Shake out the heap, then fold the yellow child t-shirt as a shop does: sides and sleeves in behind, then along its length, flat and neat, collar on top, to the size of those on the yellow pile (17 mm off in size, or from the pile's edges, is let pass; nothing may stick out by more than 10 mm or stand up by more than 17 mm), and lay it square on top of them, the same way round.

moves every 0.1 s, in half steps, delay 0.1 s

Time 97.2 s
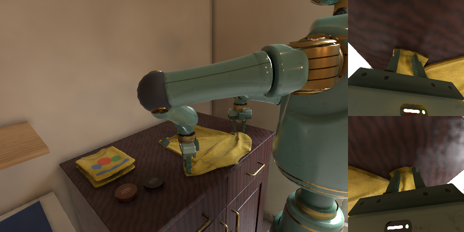C521 R579623494500600500600500495032e651577491 L505623416500600500488500599033e489529358

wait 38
L502498500
R502496500 L500494498
R502488500 L500488498500498500500
R502472500500504500500 L500472498500494500500
R500458500500510500500 L500456500500492500500
R500448500500514500500 L500448500500490500500
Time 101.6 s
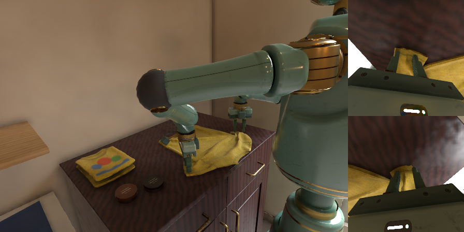C521 R579620494500600500600500494032e651576492 L505620416500600500486500599033e489527357

R500446500500514500500 L500446500500490500500
R500446500500512500500e495472524 L500448500500488500500
R502452500500512500500e495474522 L500452500500488500500
R500468500 L500468500
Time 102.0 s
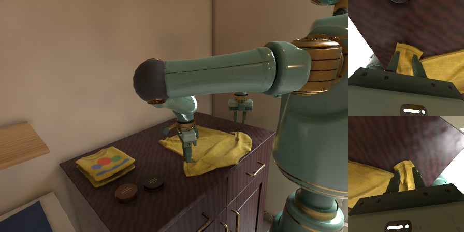C521 R579609494500600501599500484032e650570498 L505609416500600500479500598033e488521354

hold
hold
hold
R484494508506488500500 L492494518500512506500
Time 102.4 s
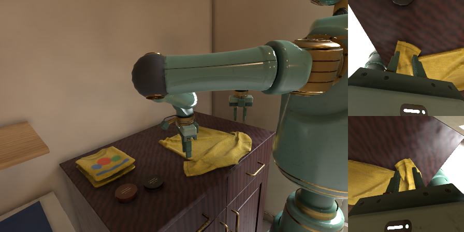C521 R579605494500600501598500481032e650567500 L505605416500600500476500597033e488519353

R466486517512478502500 L483488538500526512500
R456484521516472502500 L477484551502532516500
R458484521516472502500 L477484551502532518500
R458482519516472502500 L477482549502532518500
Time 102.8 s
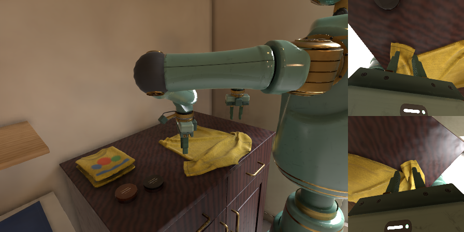C521 R574603497499600507600502494032e644567499 L502603423493600501490498600033e488518358

R458482519518472504500e464508487 L479482548502532516500e505488538
R456484521518474504500e466510483 L477484549502532516500
R456484519516474504500e468506485 L477484551502532516500
R456482521516472502500e470502487 L479484550504532516500
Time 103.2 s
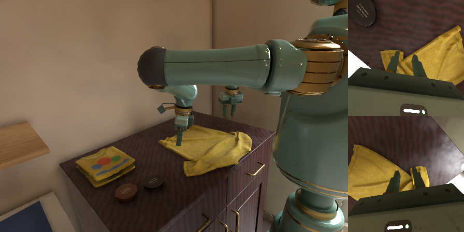C521 R565600501495598518599503514032e636568497 L497600433482598505514497599033e489516366

R458482519516472502500 L479484548504530516500
R456482519518472504500 L479482550502530518500
R454486521518474504500 L477484553502530518500
R443498527518474508500 L473498561508528518500
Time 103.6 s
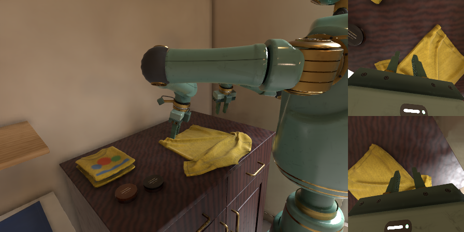C521 R555596505489595528594501534032e630568495 L493596444473596512536499593033e491516373

R431512534520476512500 L466514569512526520500
R425520536520476516500 L464522575514524520500
R423520536520476516500 L464520577516524520500
R423520538520476516500 L466520577516524520500
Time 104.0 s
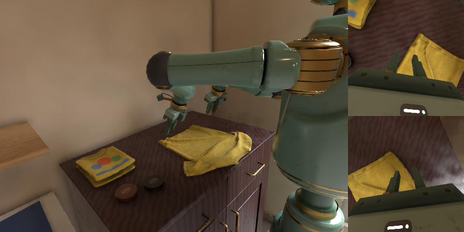C521 R542598512478590538587500550032e624567493 L486598458464590524553499585033e492521379

R423520536520476516500 L466520575516524520500
R423520536520474518500 L466520575516524520500
R429518534520476516500 L468518571516522520500
R454510521514484512500 L481512544512514512500
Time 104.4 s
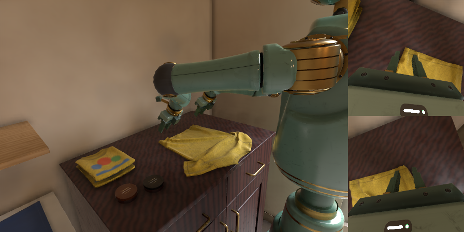C521 R525603520462581545576500565032e619563492 L478602474457581539567500574033e496528386

R484502506 L494504516506506506500
hold
hold
hold
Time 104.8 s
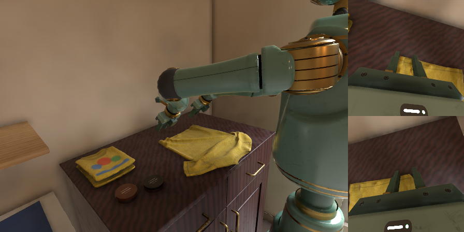C521 R520604522455576547572499570032e617562492 L476604480455577546572500569033e497531389

hold
R502526496 L500526498
R504552492 L500552496
R506568490 L502566496
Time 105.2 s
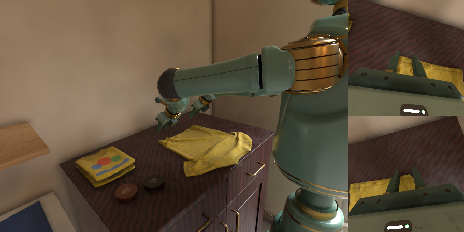C521 R520605522455576547572500570032e617563491 L476606480455577546572500569033e498532389

R504562492 L502562496
R504546496 L502546496
R502532498 L500530498
R502522498 L500522498
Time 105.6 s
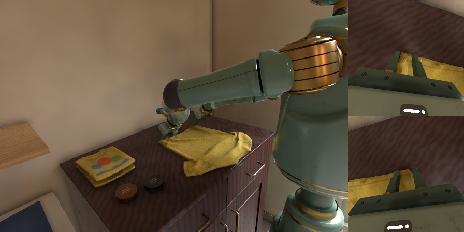C521 R520618521455576547572499570032e617566488 L476618479455577546572500569033e501540391

R500520498 L500522498
R500512500
L502502500
R502504500
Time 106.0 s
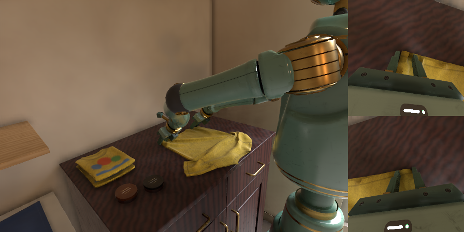C521 R520622521455576547572500570032e616567487 L476622479455576546572500569033e502543391

hold
R502504500498500500497 L500502500500500498497
R500504498 L502502502e500494506
R500504498500502498497 L504502504500500500497
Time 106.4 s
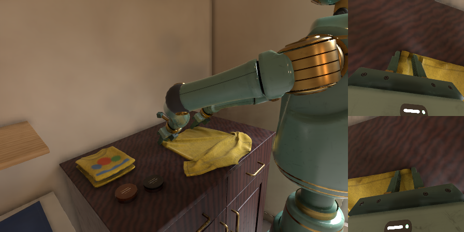C521 R520622521454576546572501570029e616567487 L476622479456577547572499570030e502543391

R498502496 L504502504498500500497
R498502496500500498497 L504502504498500500497
R496502496 L506502504500500500497
R498502496500500500497 L506502504500500500497
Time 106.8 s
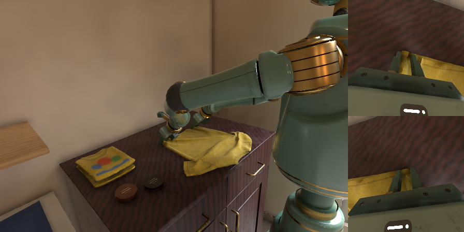C521 R519622520455576547572500569023e615567487 L476622480455577546572500569024e502542393

R498502496 L504502502500500500497
R500502500500500498497 L502502500500500500497
R500502500 L500502498500500500497
R500502500498500500497 L500502498498500500497
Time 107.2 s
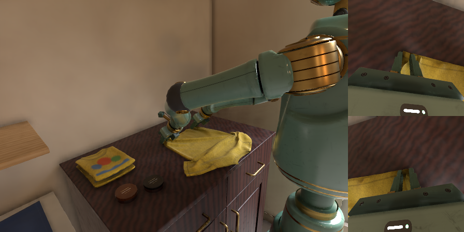C521 R519622520455576547572500570018e615567486 L477622480455576547572500569018e503543393

L500502498498500500497
R502502500500500500497 L500502500500500500497
L500502498500500500497
R502502502500500498497 L498502498500500500497
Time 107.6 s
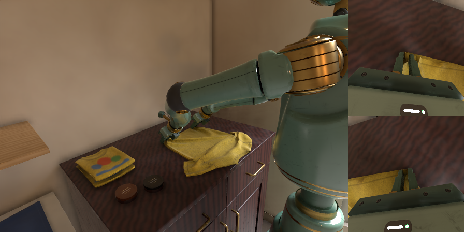C521 R519622519455576547572500570012e615567486 L477622481455576547572500569013e503543393

L498502498498500500497
R502502500500500500497
R500502500 L500502500500500500497
hold
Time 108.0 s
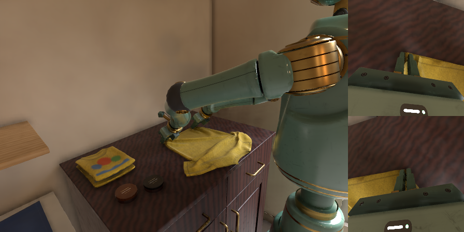C521 R519622519455576547572500570006e615567486 L477622480455576546572500569005e503542393

L500504498500500498497
R502502500500500498497
hold
hold
